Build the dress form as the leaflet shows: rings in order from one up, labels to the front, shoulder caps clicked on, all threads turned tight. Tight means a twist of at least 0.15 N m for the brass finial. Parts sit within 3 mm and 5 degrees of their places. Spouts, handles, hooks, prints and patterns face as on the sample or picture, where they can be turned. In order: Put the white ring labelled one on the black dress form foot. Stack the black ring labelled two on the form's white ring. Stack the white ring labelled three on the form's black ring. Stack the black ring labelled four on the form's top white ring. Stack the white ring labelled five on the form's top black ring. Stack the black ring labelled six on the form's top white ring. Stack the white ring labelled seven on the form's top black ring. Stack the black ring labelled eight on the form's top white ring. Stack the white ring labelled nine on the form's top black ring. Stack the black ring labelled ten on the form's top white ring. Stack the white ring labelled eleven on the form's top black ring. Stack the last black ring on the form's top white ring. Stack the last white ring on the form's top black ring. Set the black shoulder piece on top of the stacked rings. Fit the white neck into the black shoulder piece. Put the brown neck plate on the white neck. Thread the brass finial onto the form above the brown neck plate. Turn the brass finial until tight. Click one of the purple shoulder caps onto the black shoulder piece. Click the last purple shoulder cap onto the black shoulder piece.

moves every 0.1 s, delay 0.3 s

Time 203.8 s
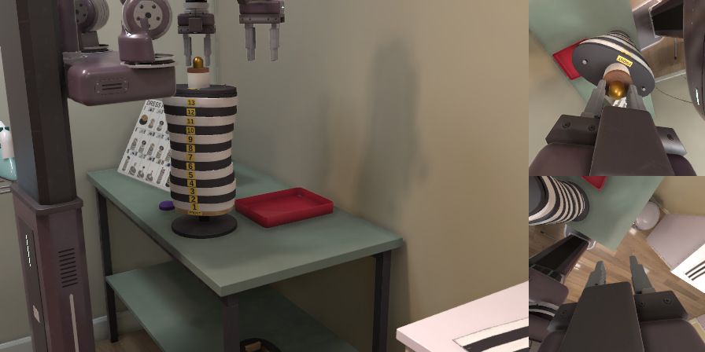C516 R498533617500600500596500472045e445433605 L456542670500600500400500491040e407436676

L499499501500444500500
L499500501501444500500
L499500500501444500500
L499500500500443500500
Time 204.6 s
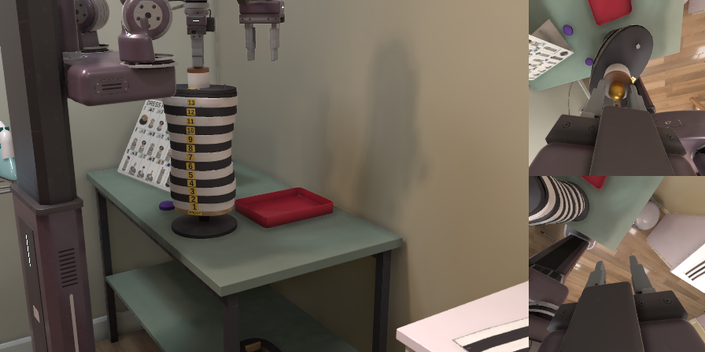C516 R498533617500600500596500472045e445433605 L456542670500600500517500401040e407436676

L499500500501443500500
L499500500500444500500
L499499500500452499500
L499499501500461499500
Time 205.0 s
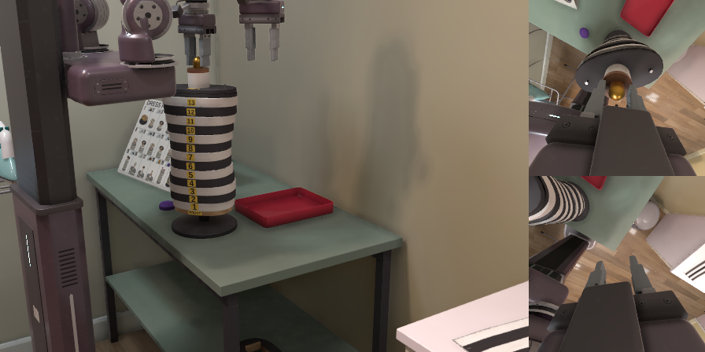C516 R498533617500600500596500472045e445433605 L456542670500600500584500445040e407436676

L499499500500473500500
L499500500500483500494
hold
L499499500500498500494
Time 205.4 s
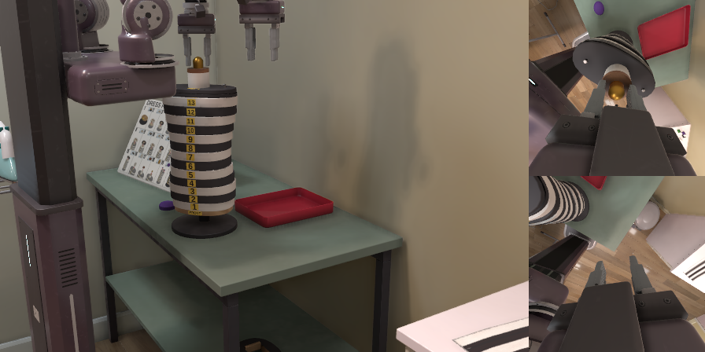C516 R498533617500600500596500472045e445433605 L456542670500600500600500507040e407436676

hold
L499499501500500500494
L499500501
L499500501500503500500
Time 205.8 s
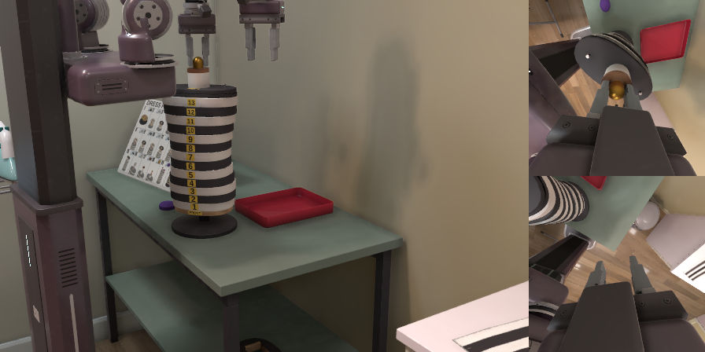C516 R498533617500600500596500472045e445433605 L456542670500600500598500518029e407436676

L499501500500514500500
L499502500500527500494
L499503501500540500500
L499504501500550500500
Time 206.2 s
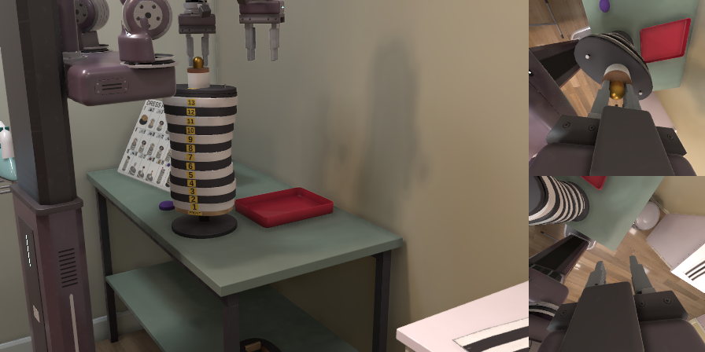C516 R498533617500600500596500472045e445433605 L456542670500600500599500514027e407436676

L499504501500555500500
L499504501500555500500
L499504501499555501500
L499504501499556501500
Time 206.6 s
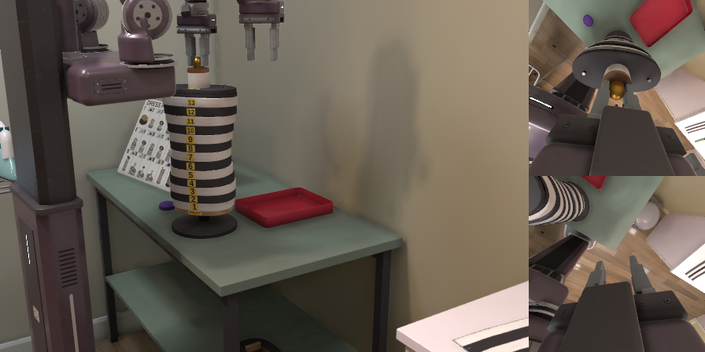C516 R498533617500600500596500472045e445433605 L456542670500600500589500455027e407436676

L499504501500556500500
L499504500500556500500
L499504500500555500500
L499504501500555501500
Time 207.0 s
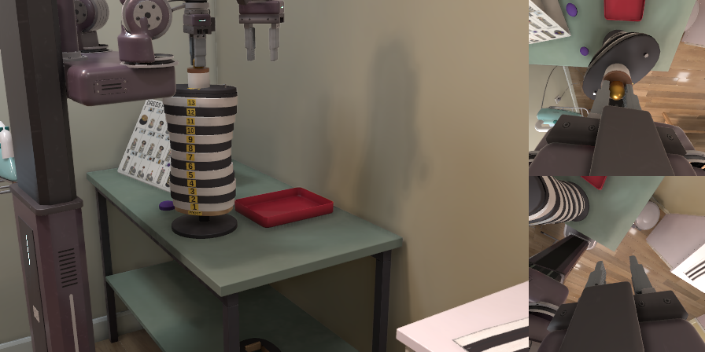C516 R498533617500600500596500472045e445433605 L456542670500600500530500405027e407436676

L499504501500556501500
L499504501499556501500
L499504501499556500500
L499504501500555500500
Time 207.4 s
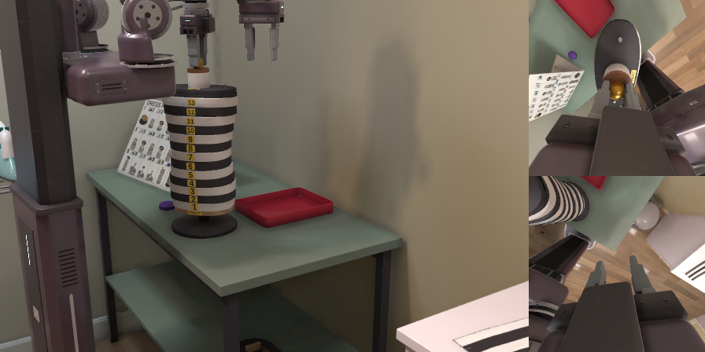C516 R498533617500600500596500472045e445433605 L456542670500600500453500412027e407436676

L499504500500555500500
L499504501500556500500
L499504501500556500500
L499504501500554501500
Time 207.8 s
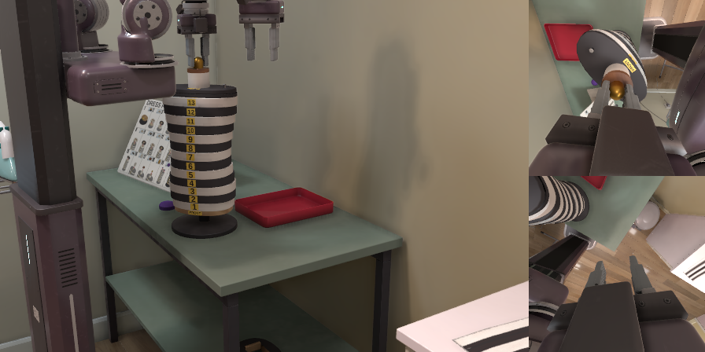C516 R498533617500600500596500472045e445433605 L456542670500600500404500473027e407436676

L499504500500548501500
L499504501500540500500
L499504501499528500500
L499504501500517500500
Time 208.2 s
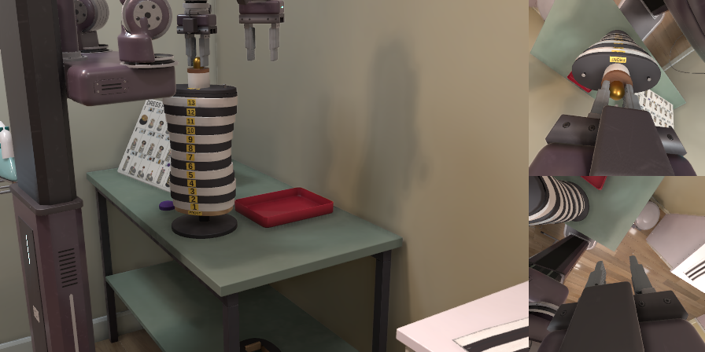C516 R498533617500600500596500472045e445433605 L456542670500600500412500548027e407436676

L499504500500508501500
hold
hold
L499502501500501500500
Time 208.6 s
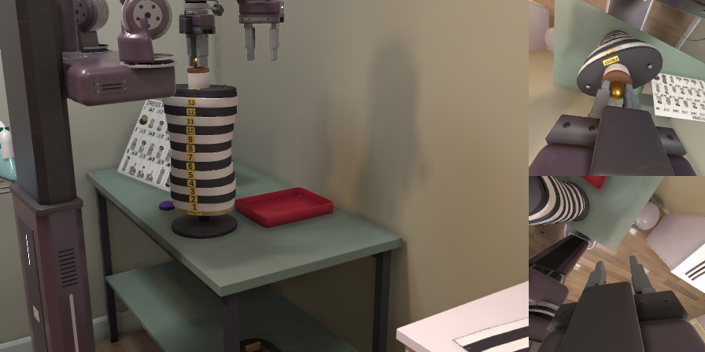C516 R498533617500600500596500472045e445433605 L456542670501600500434500575027e407436676

L499500500500500500500
L499500501
L498500502500499500500
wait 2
L499500501
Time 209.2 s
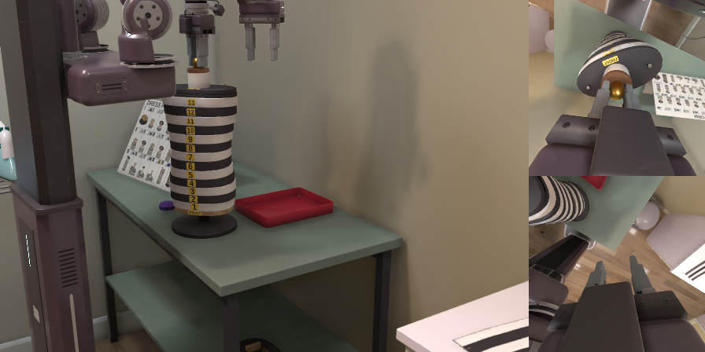C516 R498533617500600500596500472045e445433605 L456542670500600500434500575027e407436676

hold
L499500501500500500519
hold
L499500500
hold
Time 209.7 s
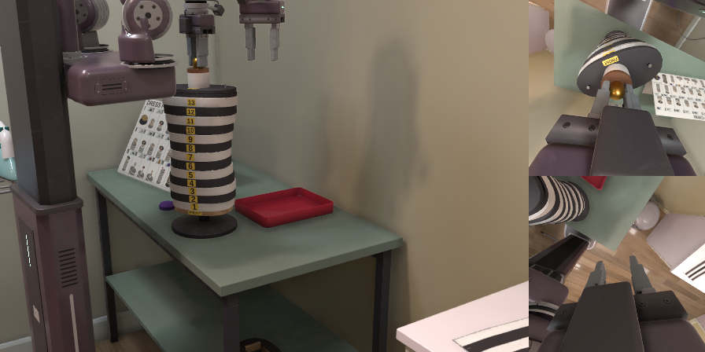C516 R498533617500600500596500472045e445433605 L456542670500600500434500575027e407436676

hold
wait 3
L499490500
L498480502500499500500
L492473508500492500500
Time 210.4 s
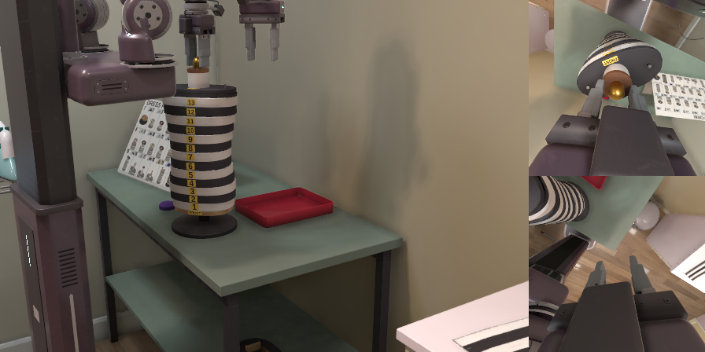C516 R498533617500600500596500472045e445433605 L456542670500600500434500575046e407436676

L485474517500483500524e475488507
L477484528500473500500
L471499535500466501500
L468515539501462501500
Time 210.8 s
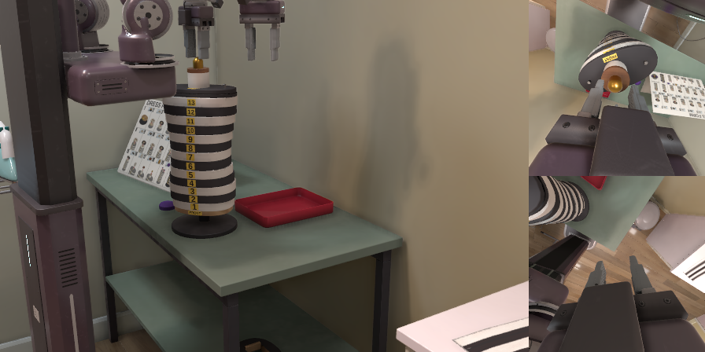C516 R498533617500600500596500472045e445433605 L455535671500600500431500572046e402434677

L468526539501462501500
L469537537501463501500
L471546534501466501500
L476554528501472500500
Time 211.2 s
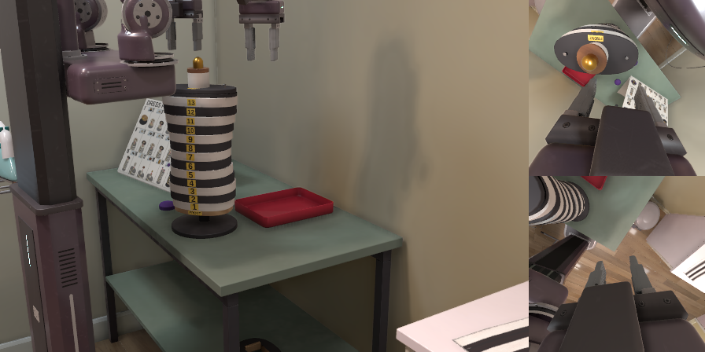C516 R498533617500600500596500472045e446433605 L444534684501600499406501534070e392431680

L481560522501478500500
L486563516501484500500
L489564512501488500500
L491565510502491500500
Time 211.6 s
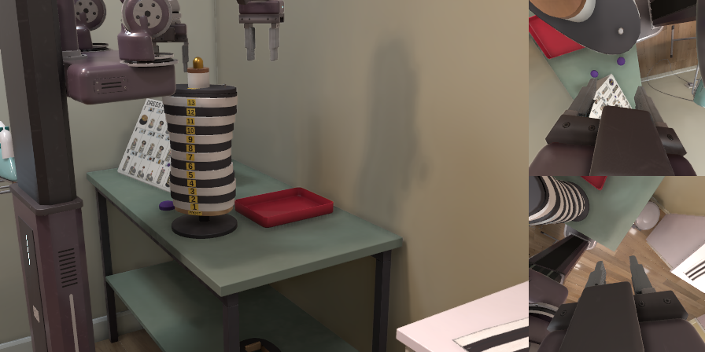C516 R498533617500600500596500472045e446433605 L433552698500600499401500487070e399435686

L491566508501492500500
L491566506501493499500
L492566506501493499500
L492566506501493499500
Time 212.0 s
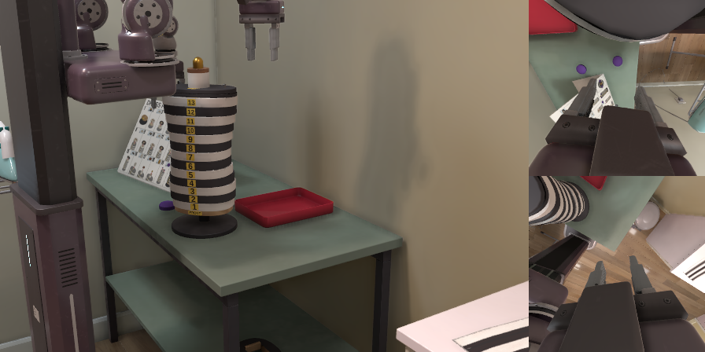C516 R498533617500600500596500472045e446433605 L428579704500600499405499468070e419453699

Re500501500 L492565506501493499500e538573535
L492565506501493500500
L492569506501493500500
L492561505500493499500
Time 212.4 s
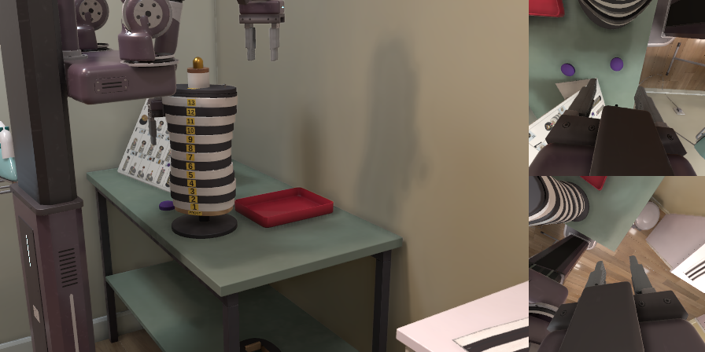C516 R498533617500600500596500472045e446433605 L426607707500600500409500458070e430480710

L493548504500494499500
L494535502501496499500
L497522501
L499510501501499500500
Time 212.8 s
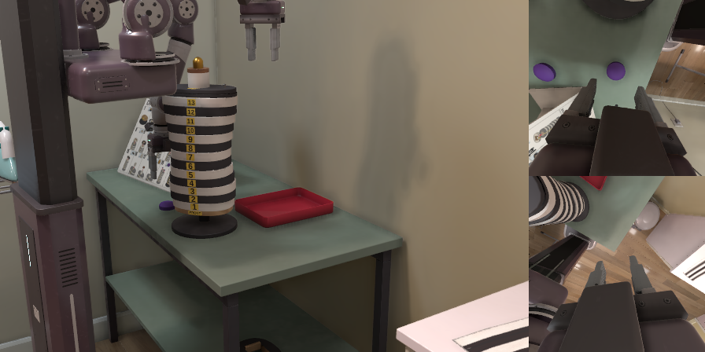C516 R499534618500600500596500472045e446433605 L424633710499600499414499450070e437509720

hold
L499500500
hold
L499500500
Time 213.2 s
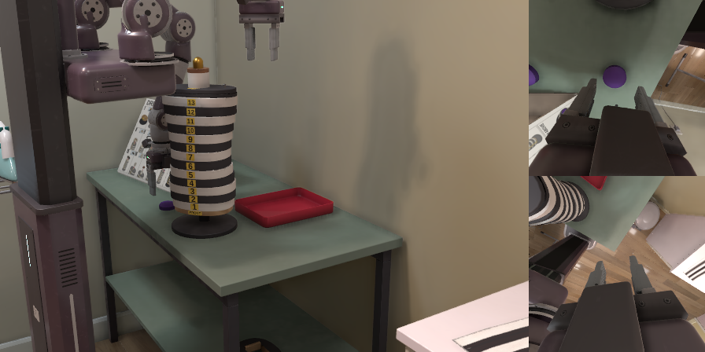C516 R498533617500600500596500472045e446433605 L422644711500600500416500446070e435520721

L501505500
L502512500
L502519500
L501522500
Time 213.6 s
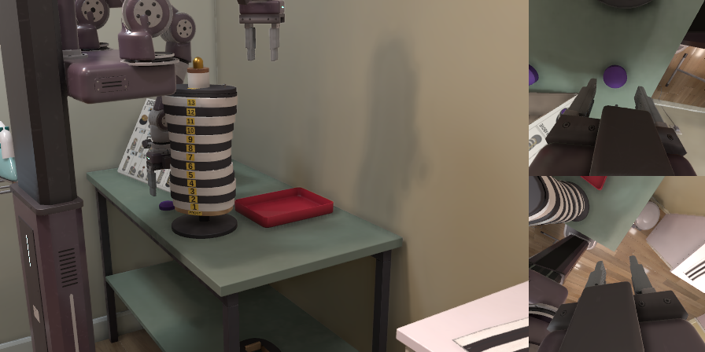C516 R498533617500600500596500472045e446433605 L422645711500600500416500446070e435520721

L500519500
L499513500500500499500
L499507500
L499503499500500500460
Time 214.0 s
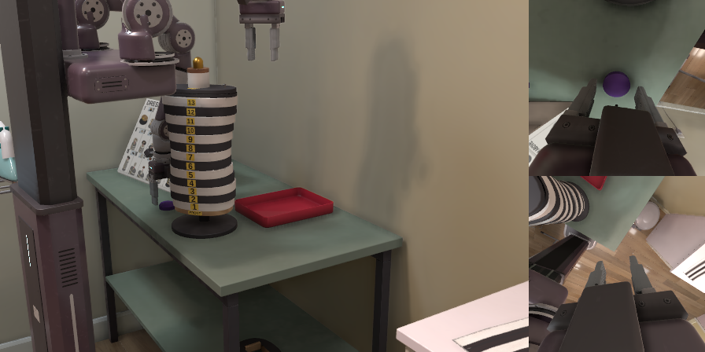C516 R498533617500600500596500472045e446433605 L423653711499600500416500446070e435527719

L500500500500500500460
L500500500500500500460
L499499500500500500490
L499498499500500500490
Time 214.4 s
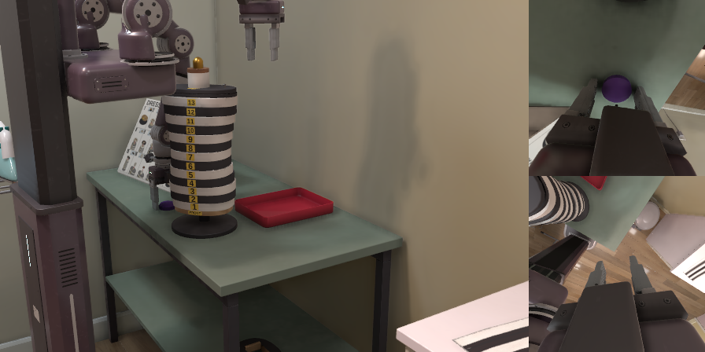C516 R498533617500600500596500472045e446433605 L423656711500600500416500446053e434531719

L499490499500500500490
L500479499
L501462499
L503448498
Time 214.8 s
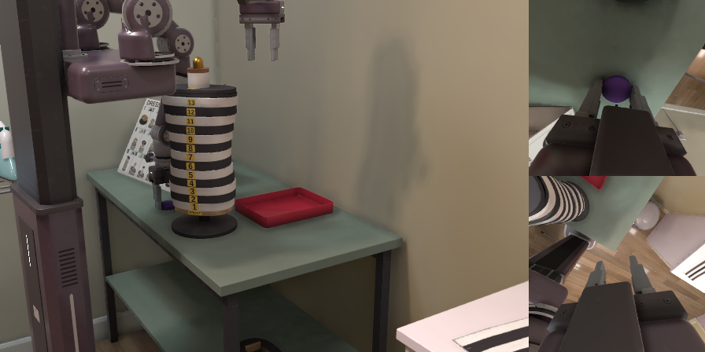C516 R498533617500600500596500472045e446433605 L423656711500600500416500446050e434530719

L504439496500499500500
L505435495
L505434495
L505434495499499500500
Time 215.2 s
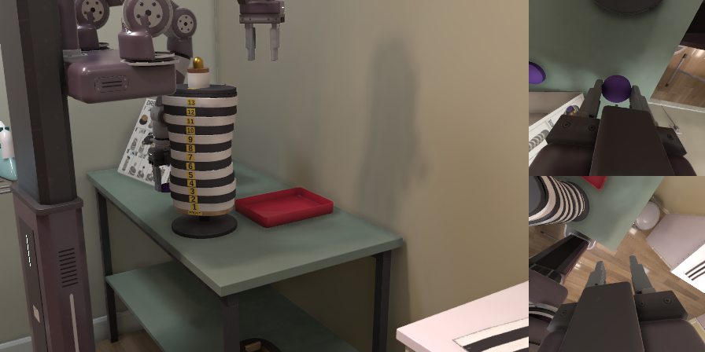C516 R498533617500600500596500472045e446433605 L424638711500600500416500446050e436516720

L505434495
L504433495
L504434495500499501500
L504434495
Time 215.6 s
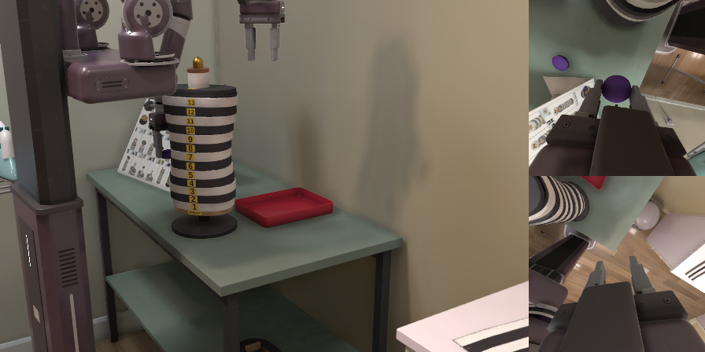C516 R498533617500600500596500472045e446433605 L427610709501600500417501445050e437489716

L505436494
L505438494499499501500
L507438492499498501500
L509437489500498500500
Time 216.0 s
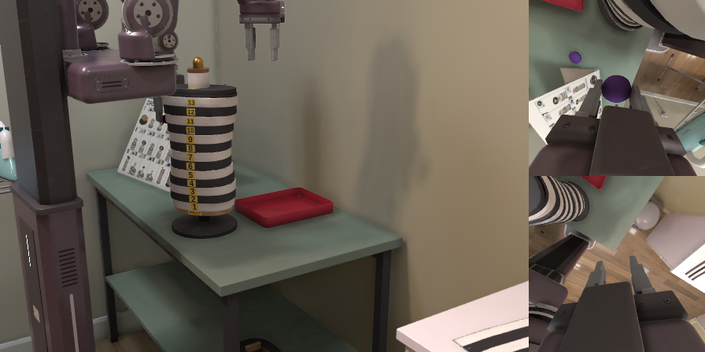C516 R498533617500600500596500472045e446433605 L429583707501600501417501444050e428459707

L513440480500497500500
L516445469499496501500
L516455457499494501500
L513466448499493500500
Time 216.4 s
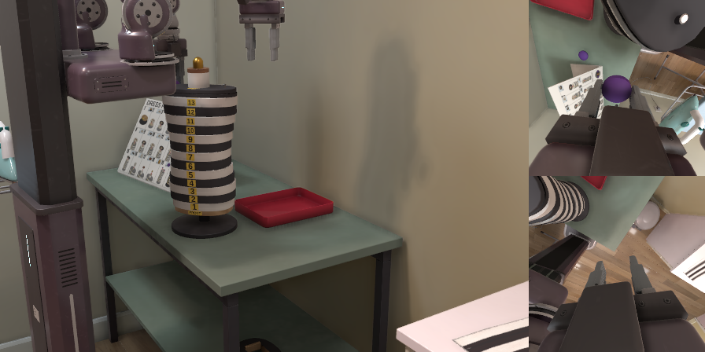C516 R498533617500600500596500472045e446433605 L432557703501600501419501441050e410437693

L506484449499494500500
L499502457498495500500
L497514474
L499517490
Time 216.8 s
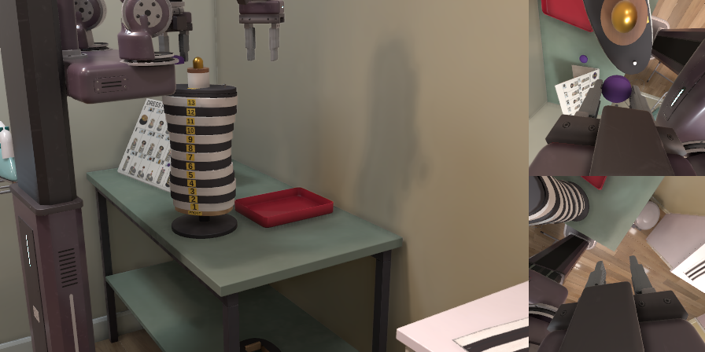C516 R498533617500600500596500472045e446433605 L438540685501600502424502435050e396429681

L500512498499499500500
hold
L499500500
hold
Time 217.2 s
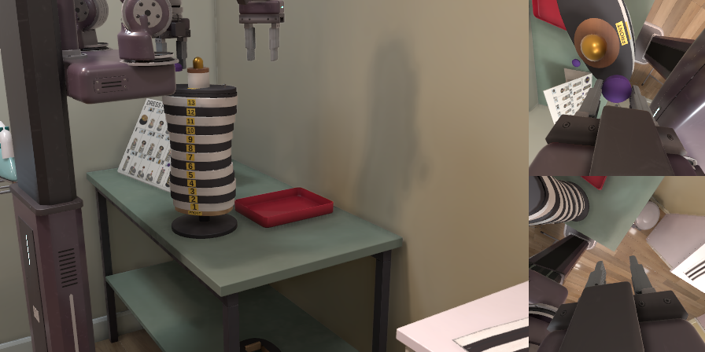C516 R498533617500600500596500472045e446433605 L438546675500600500427500432050e399430678

Re496505499 L499500500e494504500
L499506500
L499513501
L499516501
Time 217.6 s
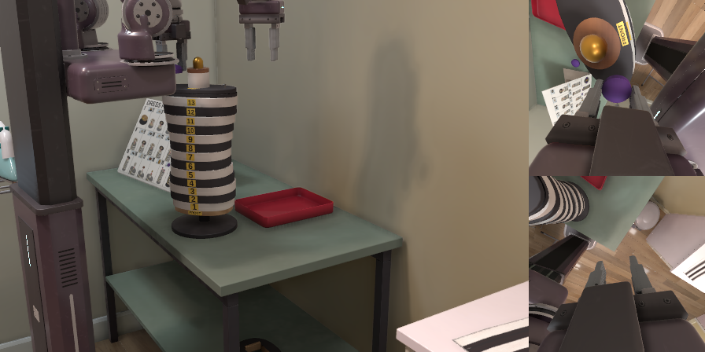C516 R498533617500600500596500472045e446433605 L438546675500600500427500431050e400431678

L500515500
L500513500
L500510500
L499506500
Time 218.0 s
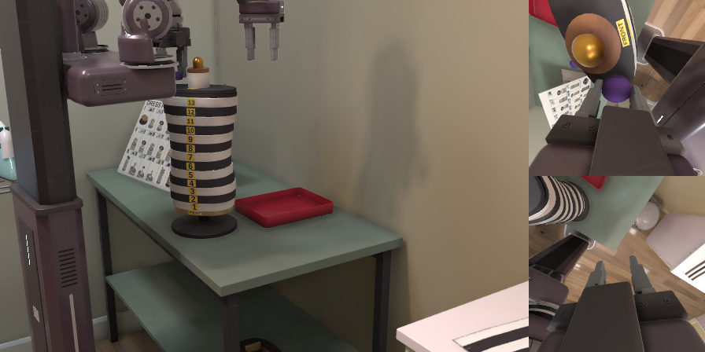C516 R498533617500600500596500472045e445434605 L438552675500600500427500431050e403434678

L498502500
hold
hold
L499504501
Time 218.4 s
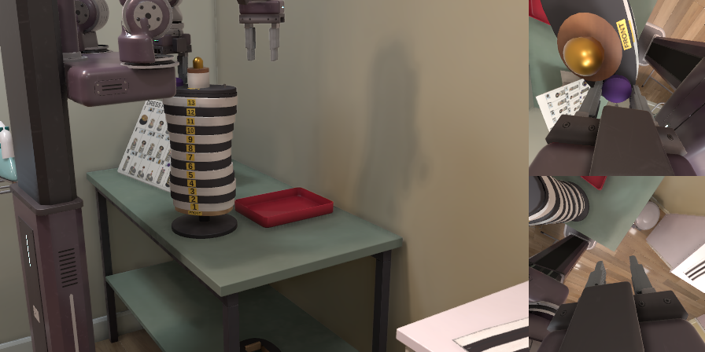C516 R498533617500600500596500472045e445434605 L438555675500600500427500432050e407435677

L499507501
L499508500
L499509500
hold
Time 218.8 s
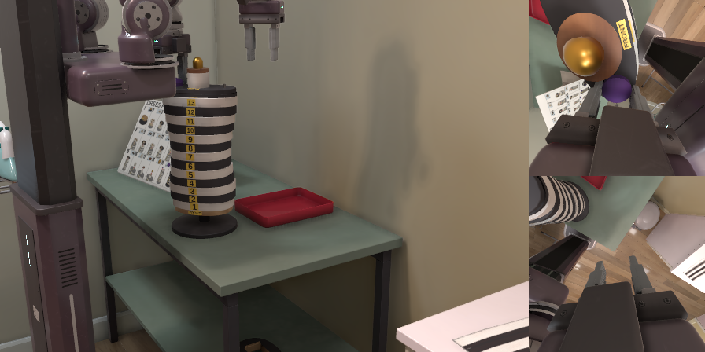C516 R498533617500600500596500472045e445434605 L438555675500600500427500432050e407435677

hold
hold
hold
L499506501
L499503501
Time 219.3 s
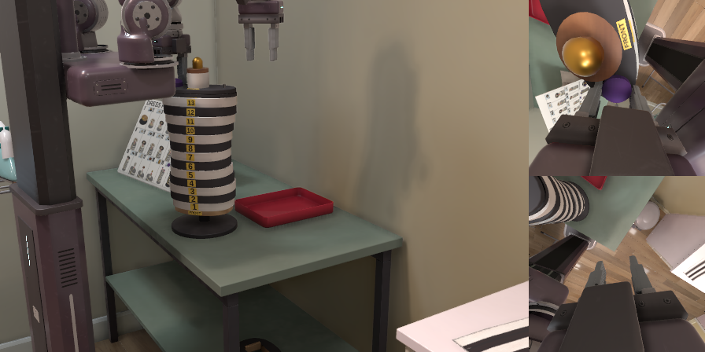C516 R498533617500600500596500472045e445434605 L438555675501600500427500431050e408436677

L499499501
L499496501
L499495500
L499495500
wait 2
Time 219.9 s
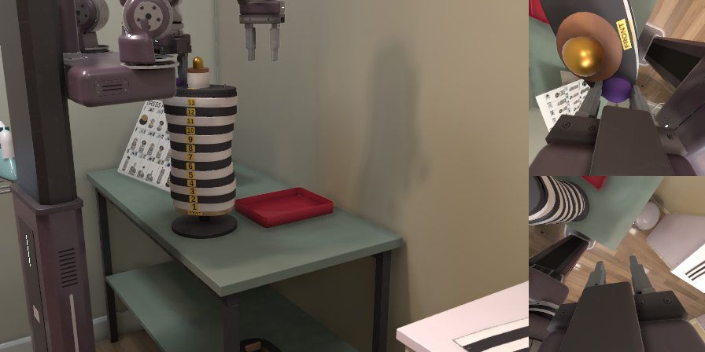C516 R498534617500600500596500472045e445434605 L438555675500600500427500432050e407435677

hold
L499501500
L499503500
L499503500
L499502500500500500518
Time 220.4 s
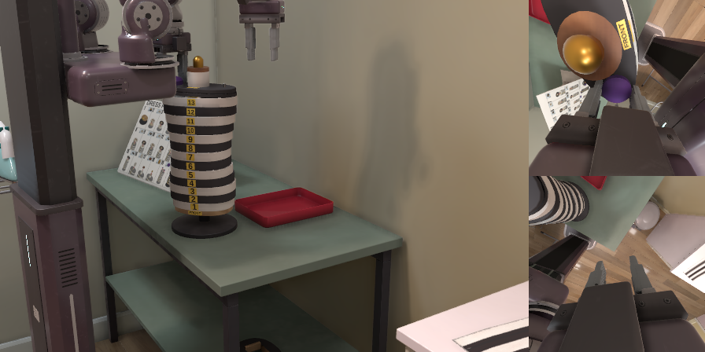C516 R498533617500600500596500472045e445434605 L438554675500600500427500432050e406435677

hold
hold
hold
L499498501
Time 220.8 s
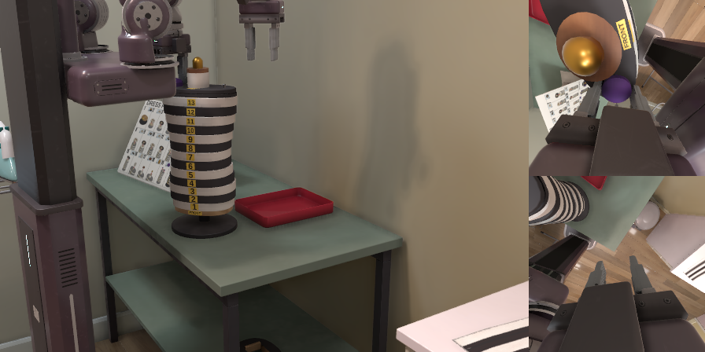C516 R498533617500600500596500472045e445434605 L438555675501600500427500432068e407436677

L499491501
L500482501500499500500
L501473506500492500500
L504469512500483500500
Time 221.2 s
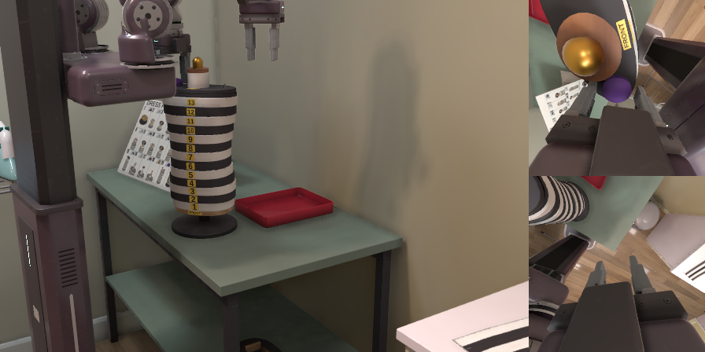C516 R498533617500600500596500472045e445434605 L438555675500600500427500432068e407435677

L506472520500474501500
L508479525500467501500
L509488527501463500500
L510495527501463500500
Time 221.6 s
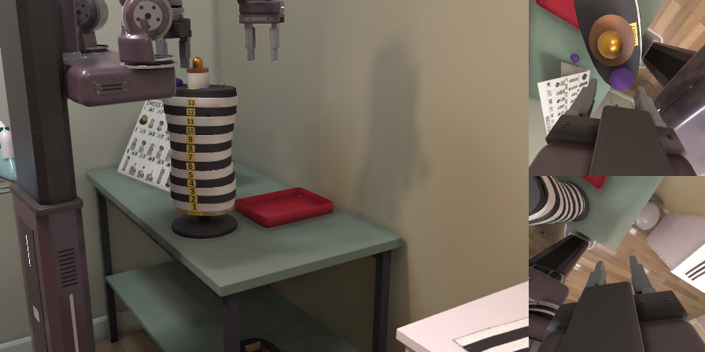C516 R498533617500600500596500472045e445434605 L439543679501600500439500421068e398431679

L509503527501463501500
L509508527501463501500
L509511528501463500500
L508513528501463500500
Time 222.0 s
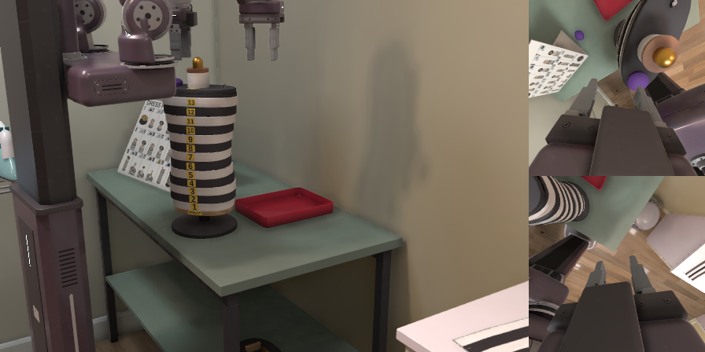C516 R498533617500600500596500472045e445434605 L443539690501600500487500401068e396431681

L508516527501463500500
L509519527501463499500
L509523527501463499500
L508527527500463500500
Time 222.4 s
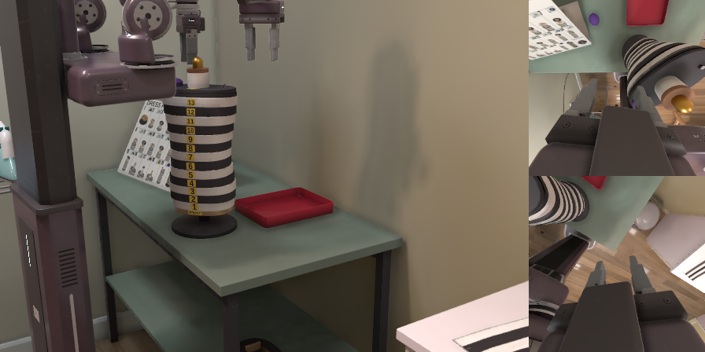C516 R498533617500600500596500472045e445434605 L447544701500600500539500408068e404433686

L508530527500463500500
L508532527501463500500
L508535527501463500500
L508539526501463500500
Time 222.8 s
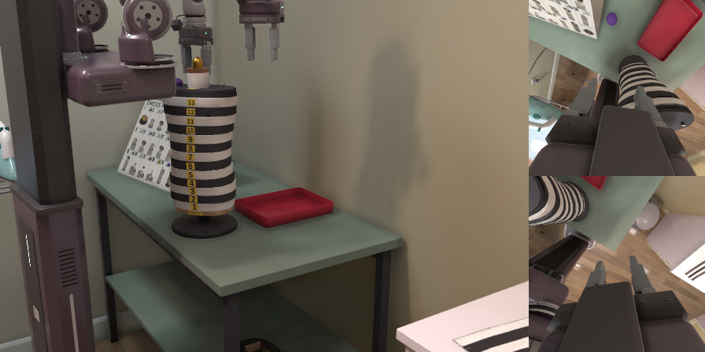C516 R498533617500600500596500472045e445434605 L451554712500600499581500441068e413439694

L508546525501465499500
L507553524501467499500
L506559521501471500500
L505562517501475500500
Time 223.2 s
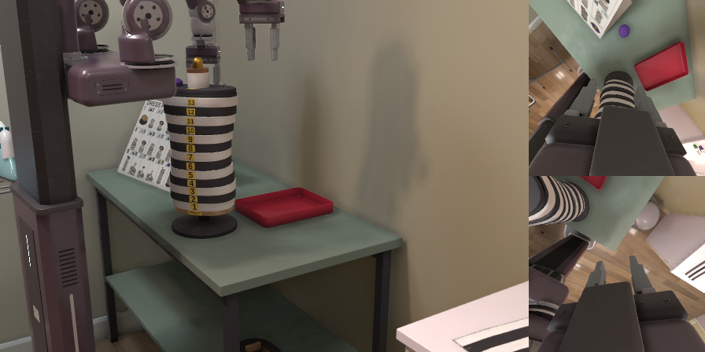C516 R498533617500600500596500472045e445434605 L454569724499600499599501490068e424450705

L504562515502478499500
L503562515502479499500
L503562514501479499500
L504562514501478499500
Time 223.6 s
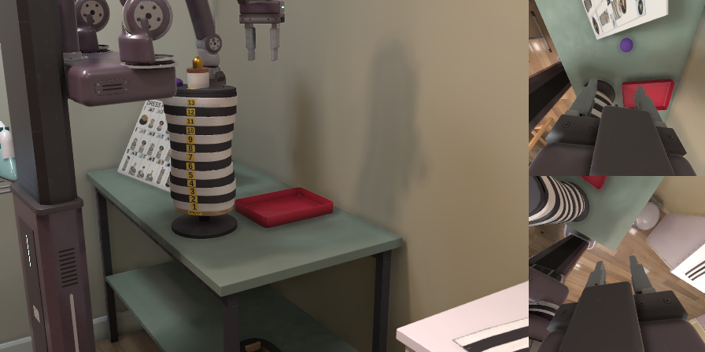C516 R498533617500600500596500472045e445434605 L458593732499600499596501530068e435469716

L504561514501479499500
L503560514501480499500
L502554511501484499500
L501546507501488499500
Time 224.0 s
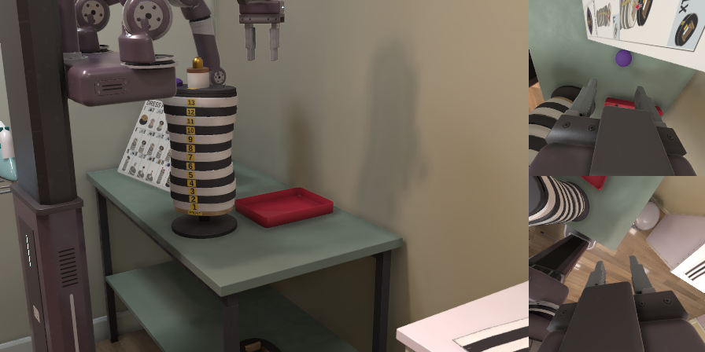C516 R498533617500600500596500472045e445434605 L460619739499600499582501557068e440494724

L501533504501493499500
L499522501
L499511499
L499504499
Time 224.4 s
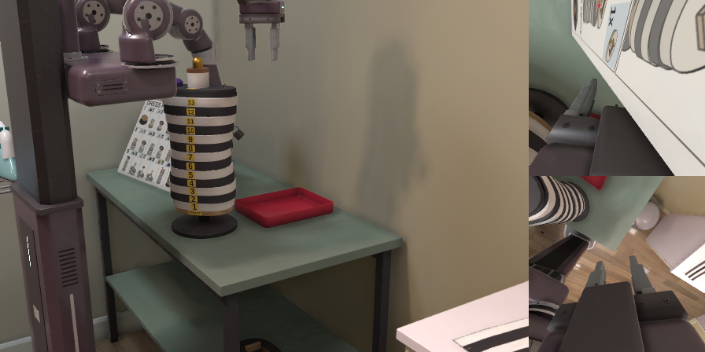C516 R498533617500600500596500472045e444434605 L461640743500600499568501573068e440517726

hold
hold
L498505501
L497511501
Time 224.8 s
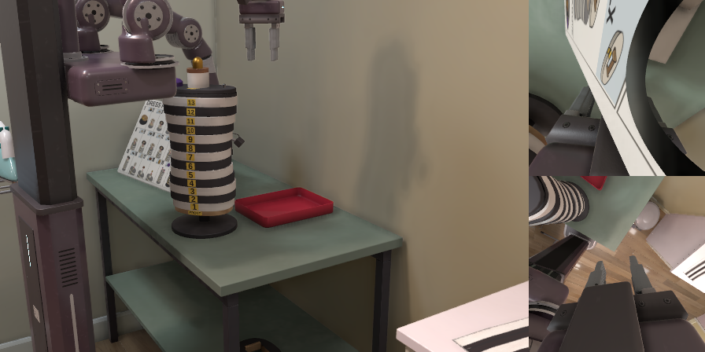C516 R498533617500600500596500472045e445434605 L461645743500600500567500574068e439524726

L498518501
L499521501
L498519500
L499513500
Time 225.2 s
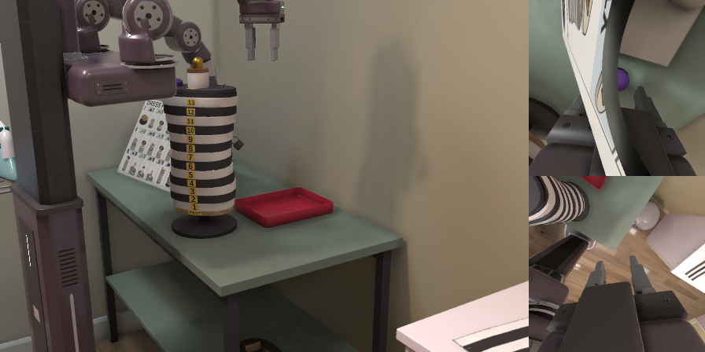C516 R498533617500600500596500472045e445434605 L461648744500600500568500574068e439526726

L499507499
L499503499
hold
L499500500500500500460
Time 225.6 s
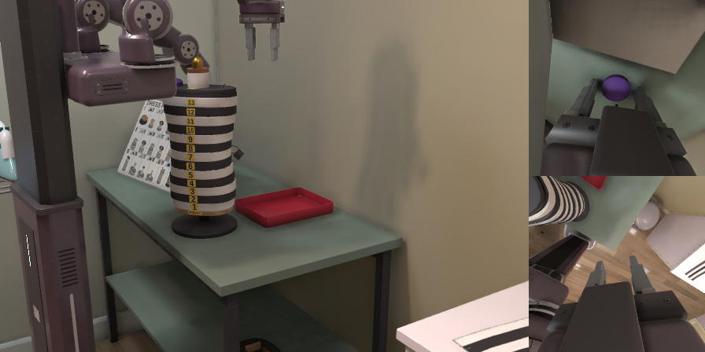C516 R498533617500600500596500472045e445434605 L460656744500600500567500574068e437535724

L500499500500500500460
L500499500500500500460
L499499499500500500490
L499498499500500500490
